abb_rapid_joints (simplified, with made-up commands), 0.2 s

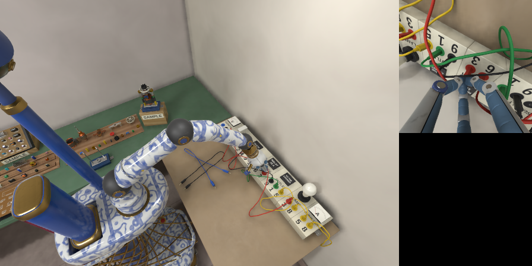R joints 9 54 -1 79 -27 25 -70, 699 -155 103, 37 -27 -89, 16 96 -22, 0, tips 0 -7 148, 3 4 147, -9 -1 147. Torso joints 588. Base. Camera 235 -506 1052, 24 60 -76, 88 -47 -10
MoveAbsJ [8.6,53.7,-0.9,79.0,-26.9,25.1,-70.2], v10, fine, tool0;
g_MoveTo 0.0;
Set_thumb [0.0,-7.0,148.3];
Set_index [2.8,4.2,147.1];
Set_middle [-9.0,-0.6,146.7];
Set_torso [587.9];
Set_base [0.0,0.0,0.0];

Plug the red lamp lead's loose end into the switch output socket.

MoveAbsJ [9.1,55.9,-0.2,77.2,-26.5,26.0,-70.9], v50, fine, tool0;
Set_thumb [0.0,3.5,143.3];
Set_index [-4.2,-3.0,141.9];
Set_middle [3.8,-1.9,141.5];
Set_torso [586.8];
Set_base [0.1,0.0,0.0];
